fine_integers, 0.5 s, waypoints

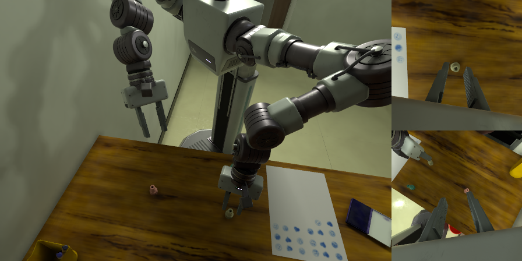R 478 262 226, 13 54 -83, 99 -2 14, 42. L 386 513 54, 28 20 -94, 58 -82 0, 32. Camera 606 622 671, -39 -52 -76, -82 58 2
47805,26198,22573,-19243,-19645,-7129,4226,38622,51270,5392,-28519,-9090,-5022,3245

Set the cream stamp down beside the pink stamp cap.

47822,26245,22554,-19243,-19646,-7124,4226,38838,51408,2117,-28534,-9100,-5028,3245
